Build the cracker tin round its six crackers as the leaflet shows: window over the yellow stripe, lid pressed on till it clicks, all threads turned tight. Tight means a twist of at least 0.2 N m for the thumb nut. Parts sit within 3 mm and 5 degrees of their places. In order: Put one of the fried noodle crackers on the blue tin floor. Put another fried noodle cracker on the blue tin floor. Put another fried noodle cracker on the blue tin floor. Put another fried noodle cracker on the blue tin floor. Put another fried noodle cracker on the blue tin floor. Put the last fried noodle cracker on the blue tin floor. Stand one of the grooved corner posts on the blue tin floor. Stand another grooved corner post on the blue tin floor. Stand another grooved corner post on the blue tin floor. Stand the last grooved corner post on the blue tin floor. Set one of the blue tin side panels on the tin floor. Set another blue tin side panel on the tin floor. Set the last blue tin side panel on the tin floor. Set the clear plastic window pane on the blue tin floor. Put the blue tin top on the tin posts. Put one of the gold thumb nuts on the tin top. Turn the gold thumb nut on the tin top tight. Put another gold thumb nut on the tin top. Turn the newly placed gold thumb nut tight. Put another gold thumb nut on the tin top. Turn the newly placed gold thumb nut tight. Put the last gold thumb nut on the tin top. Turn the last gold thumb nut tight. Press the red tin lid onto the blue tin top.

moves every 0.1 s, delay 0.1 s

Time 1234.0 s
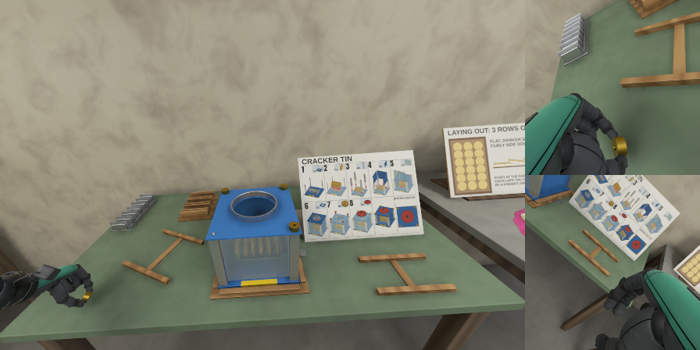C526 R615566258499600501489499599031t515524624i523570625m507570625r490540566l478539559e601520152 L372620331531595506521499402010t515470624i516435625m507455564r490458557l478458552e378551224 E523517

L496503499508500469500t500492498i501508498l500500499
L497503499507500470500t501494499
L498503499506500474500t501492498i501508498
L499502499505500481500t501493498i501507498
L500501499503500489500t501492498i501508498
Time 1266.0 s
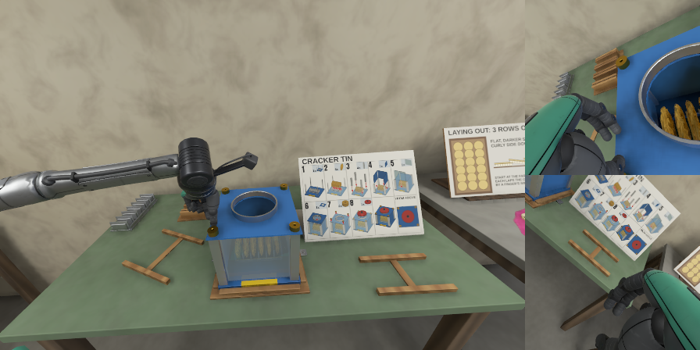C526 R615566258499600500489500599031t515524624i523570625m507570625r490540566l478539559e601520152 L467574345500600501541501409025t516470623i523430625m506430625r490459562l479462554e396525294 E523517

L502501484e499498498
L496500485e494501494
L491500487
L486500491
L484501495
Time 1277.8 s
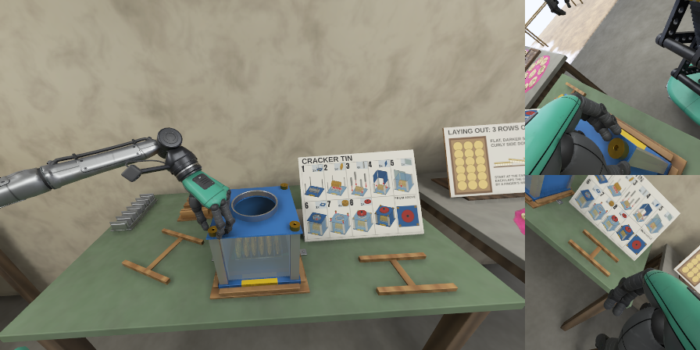C526 R615566258499600501489499599031t515524624i523570625m507570625r490540566l478539559e601520153 L467574337498600499402499519034t515477624i524430626m506427625r490459562l479460555e389532288 E523517

L500500503501439500500i499502499m501500500r500500502l500501504
L500500501500440500500m500503500r500500502l500501504
L500500500500440500500m499504500r500500502
L500500500501441500500m499503500r500500502e496513486
L499500500501442500500r500500502
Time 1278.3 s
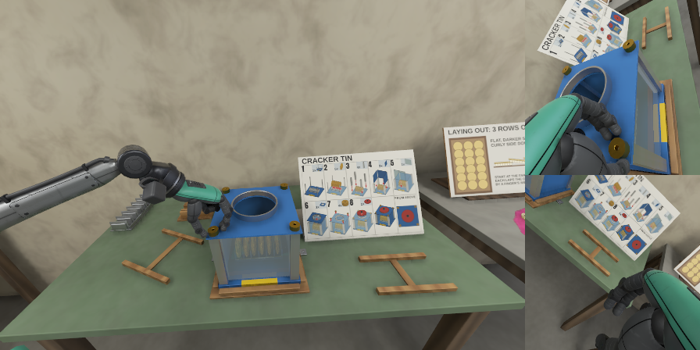C526 R615566258499600501489499599031t515524624i523570625m507570625r490540566l478539559e601520152 L467574338500600499426499433030t516476624i523431625m506430625r490460565l478461559e381542275 E523517

L499500500501442501500
L499501500500441501500
L500500501500440501500
L500500500500440501500e533457543
L499500500500440502500
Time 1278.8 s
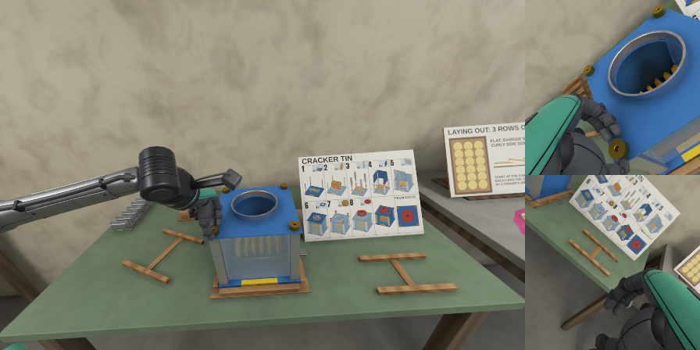C526 R615566258499600501489499599031t515524624i523570625m507570625r490540566l478539559e601520152 L467574338501600500518500402030t515476624i523431625m506431625r490460566l478461559e389531287 E523517

L498500499500441502500
L499500499499450502500e541472532
L500500499499462502500
L499499499499478502500i500499500
Lt502494499i500501500m500502499r500500499l500500499
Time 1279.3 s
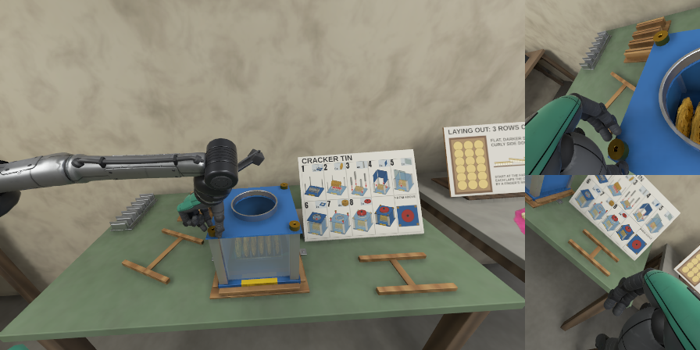C526 R615566258499600500489499599031t515524624i523570625m507570625r490540566l478539559e601520152 L466574338500600501580501441031t515476624i523431625m506431625r490460566l478461559e405518300 E523517

L499500500t501489498i500504500m500505499r500500497l501500497
Lt501487497i500505499m500506498
Lt500502501i500499501m500498501r500500501l500500501
L499500500500500500500i500502501m500501502
Li500502501m500502502
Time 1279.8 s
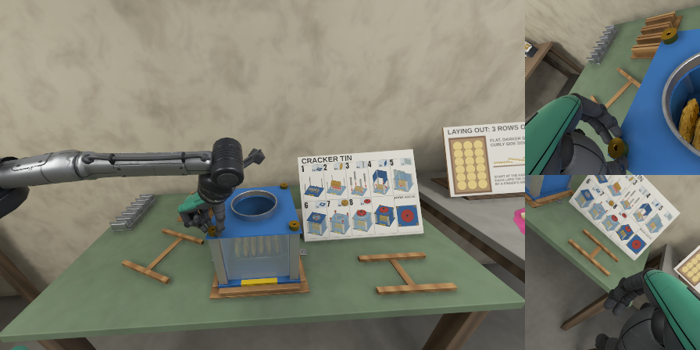C526 R615566258499600501489499599031t515524624i523570625m507570625r490540566l478539559e601520152 L466574338499600501581501442026t515474624i523433626m506433625r490460565l479461559e405518301 E523517

L499500500500501500500t500502500i500506500
Li500506500m500506500
L500500500500501500500i500506500m500506500
L500500500500502500500i500501500m500506500
L500501500500505500500t500498500i500503499m500501499
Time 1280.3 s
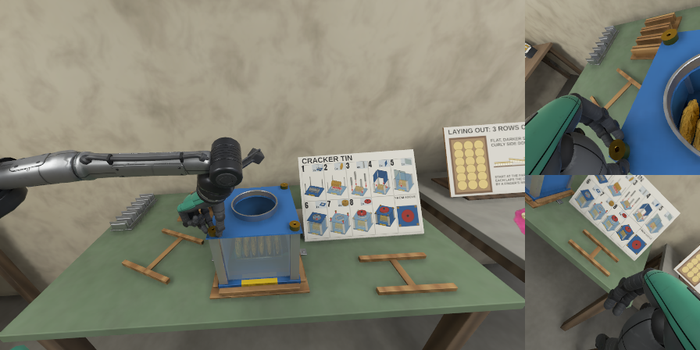C526 R615566258499600501489499599031t515524624i523570625m507570625r490540566l478539559e601520152 L466574338499600501580501440021t515476624i524439626m506441626r490460566l478461559e405518300 E523517

L501501500500510500500t501490498i499506498m500504497r500500499l501500499
L501501500500521500500t501481495i498511496m500508495r500500497l501500497
L501501500500539500500t502475492i498513495m500512494e470516478
L501500500499553499500r500500497l501500497
L501500500500559499500m499511495r500500497l501499498
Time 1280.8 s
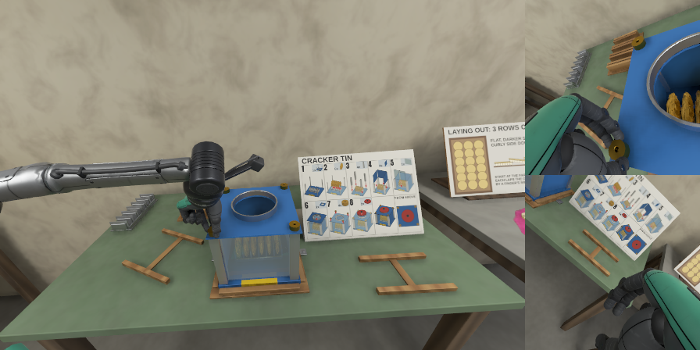C526 R615566258499600501489499599031t515524624i523570625m507570625r490540566l478539559e601520152 L467574338500600500533500406017t516473624i524441625m507441625r490460562l479461556e394525293 E523517

L501500500500561499500t501478493l501499498
L501500499500561500500r500500497l500500498
L501500499500560500500
L501500499500559499500r500499497l500500498
L500500499500558499500
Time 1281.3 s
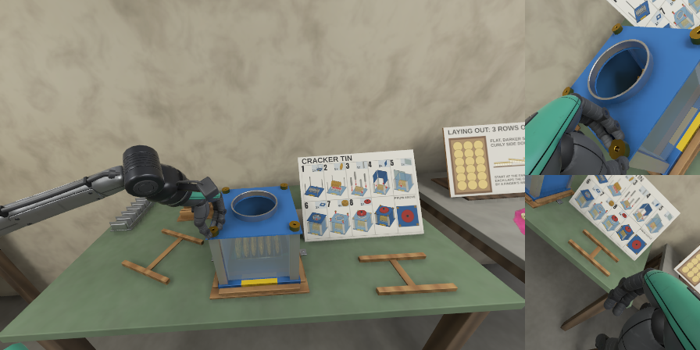C526 R615566258499600501489499599031t515524624i523570625m507570625r490540566l478539559e601520152 L467574338499600499444498417017t516473624i524441625m506442625r491460559l479461553e381541276 E523517

L500500499500558499500
L500500499500558499500r499499499l500499499
L500500499499559499500
L500500499499560499500e518475531
Re500497500 L499500499499561499500r500499499l500499499e525469536
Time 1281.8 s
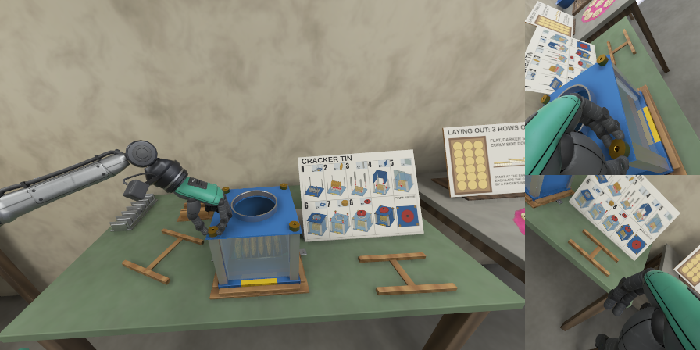C526 R615566258499600500489499599031t515524624i523570625m507570625r490540566l478539559e601520152 L468574337499600499400499503017t516473624i524441625m506442625r490458557l479459552e385536283 E523517

L499500499499561500500
L499500499499561500500
L499500499499559500500
L499500500499555500500
L499499499500545501500
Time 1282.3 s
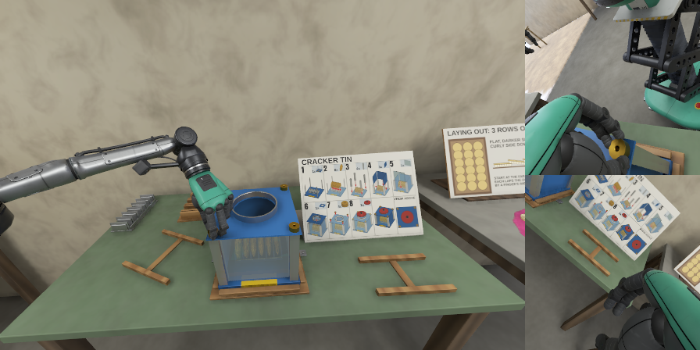C526 R615567258499600500489499599031t515524624i523570625m507570625r490540566l478539559e601520152 L467575337499600499449501586016t518472624i524440625m506442625r490458556l478458551e402525301 E523517

L499499500500527501500t498479493i497514495r500499499
hold
Lt496479493
hold
Lt495481494i497513495m500509496
Lt498491498i499506498m500504498
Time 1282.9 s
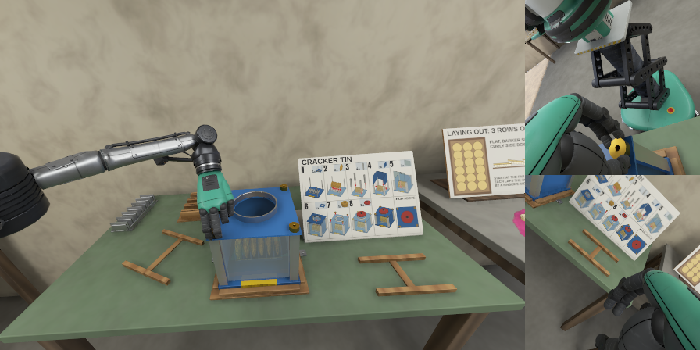C525 R615567258499600501489499599031t515524624i523570625m507570625r490540566l478539559e601520152 L467575337498600498471501596017t519473624i524439626m505442625r490457556l478458551e407524304 E523517

Lt500501500i501500500m500499500
L499499500501496500500i500499500
L499500500500492500500t500502500i500498500m500498500
L499500500500478500500t500502500i499498500m500498500e485501488
L500500501500460500500t500504500i500496500m500497500
L500500501501447500500t498505500i500493500m500490500r500502504l500501504
L499500501500443500500m501489500l500501503
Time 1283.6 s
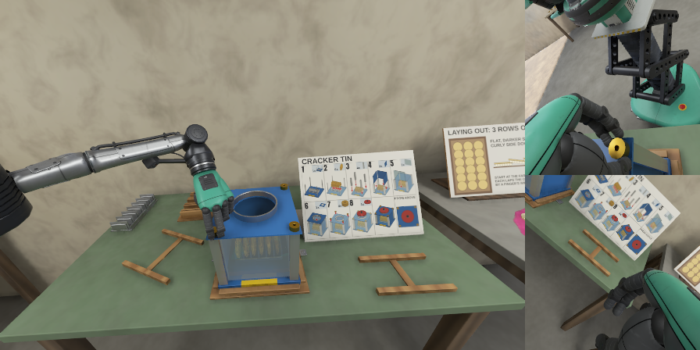C526 R615566258499600501489499599031t515524624i523570625m507570625r490540566l478539559e601520152 L467574337498600499437500578025t519477624i524435626m505438625r490457556l478458551e398526297 E523517

L500499500500443500500t497500501i499497500m501490500r500502507l501502506
L500499500500443499500t498497500m501493500r500500504l500501503
L501499501501451499500i499501499r500500503l500500503
L501499504501461499500m501499501r500500502l500500502
L501499507501476499500i497502499m500502501l501501502
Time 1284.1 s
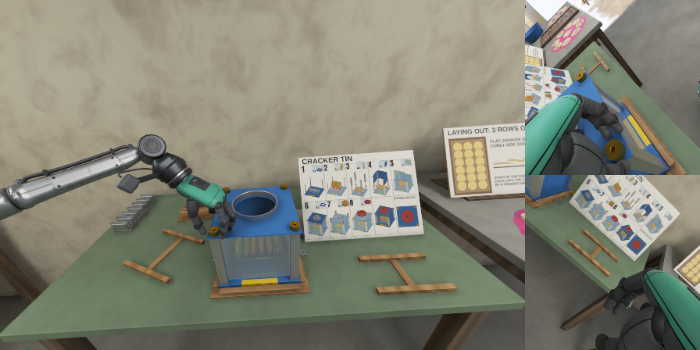C525 R615566258499600501489499599031t515524624i523570625m507570625r490540566l478539559e601520153 L467574337498600498400498499034t515476624i527430626m507426625r490459563l478460557e385537282 E523517

Li496501500m500503501r500500502l501501502
Li495500500m500504501r500500502
L499501509501498500500m500504501
Li495498500m500504501
L499502509i495498500m500504501
Li495497500
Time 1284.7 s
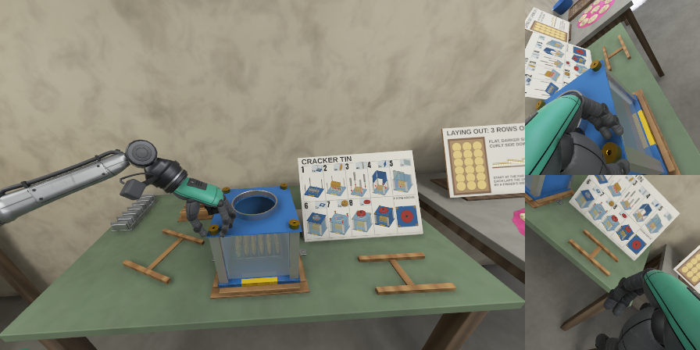C525 R615566258499600501489499599031t515524624i523570625m507570625r490540566l478539559e601520153 L468574336500600498401499486030t515476624i526433625m507429625r490459566l479461559e383538281 E523517

L499501509m500503501
L498499510i495496500
hold
Li501500500m500499499
Li503501500
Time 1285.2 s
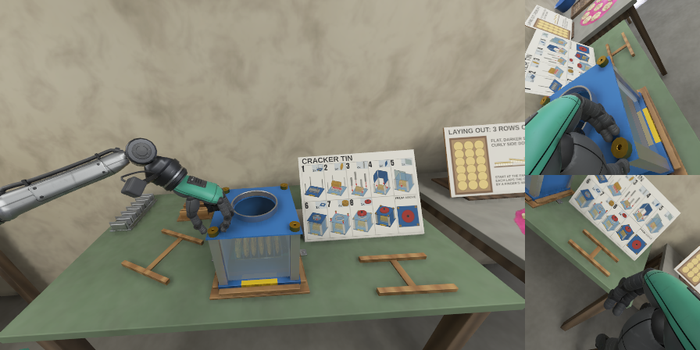C526 R615566258499600500489500599031t515524624i523570625m507570625r490540566l478539559e601519152 L467574338499600498401499484030t515476624i521430625m507432626r490459566l479461559e384538279 E523517

hold
hold
hold
hold
L500501500
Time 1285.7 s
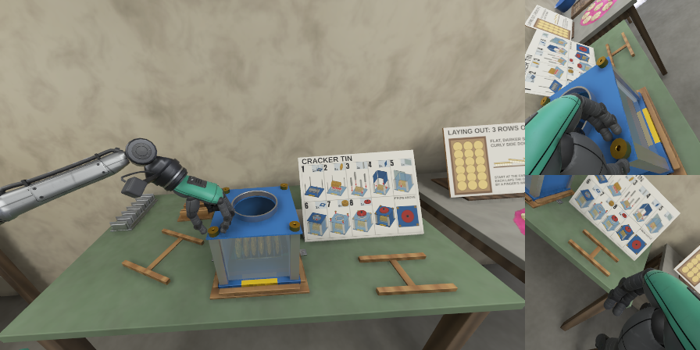C526 R615566258499600500489499599031t515524624i523570625m507570625r490540566l478539559e601520152 L467573338499600499401499484030t515476624i524430625m507431625r490459566l479461559e384538280 E523517

hold
hold
hold
L500501500t500497500i500503500m500503500
L500502500t500496500i500505500m500505500
L500502500500501500500
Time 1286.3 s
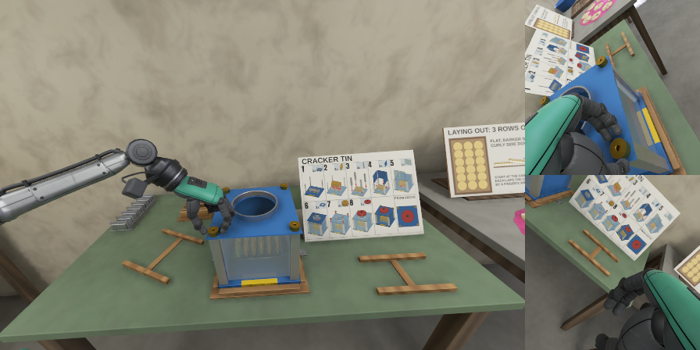C526 R615566258499600501489499599031t515524624i523570625m507570625r490540566l478539559e601520152 L467574338499600499401499484026t516474624i524433625m507433625r490459566l479461559e383538280 E523517

Lt499502500i500505500m500505500
L500500500500502500500i500505500m500505500
L500500500500503500500i500505500m500505500
L500500500500507500500i500501500m500505500
L500500499500513500500i500501500m499500500
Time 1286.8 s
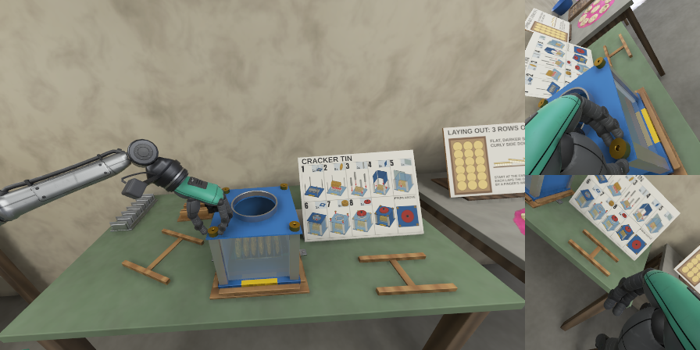C526 R615566258499600501489499599031t515524624i523570625m507570625r490540566l478539559e601520152 L467574338499600499400499491022t515476624i524438626m507440626r490459566l479461559e384537281 E523517

L499500499500524500500t501489498i499506498m499504498r500500499l500500499
L499501499500534500500t502479494i498511496m499509495r500500497l500500498e515484520
Re501502500 L500500499500539500500t503473491i497515495m500513494l501500497
Re501503501 L500500499500539500500i498515494r500500497e521480525
L500500498500537500500t501476492i498517494r500500497l501499497
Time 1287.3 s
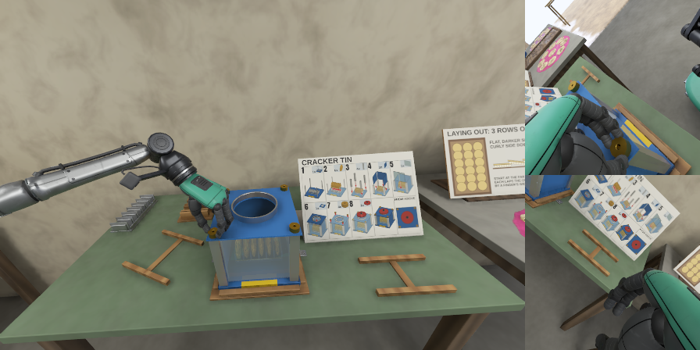C526 R615567258499600500489500599031t515524624i523570625m507570625r490540566l478539559e601520152 L468575338499600499409500542016t518472623i523438625m506443624r490459563l479461557e391531290 E523517

L499500497500532501500t499475491
L498500497500520501500t498475491r500500497l500500498
L497500497500509501500t497475491m499508496l500500498
Lr499499497l500500498
hold
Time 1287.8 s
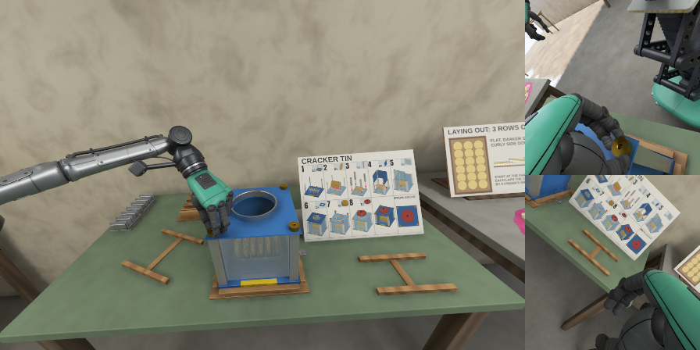C526 R615566258499600500489499599031t515524624i523570625m507570625r490540566l478539559e601520152 L467574338499600499426500568016t518472624i524438626m505444624r490459559l479461553e397527296 E523517

Lt497475491r500499498l500499498
Lt498487496i498509497m500504498r500500499l500500499
Lt501500500i499500500m501500500r500501501l500500501
L498500498500497500500t500501500i500499500m500499500
L498500499500493500500t500502500i500498500m500499500r500500501
L498501500500482501500t500501500i500498500m500498500
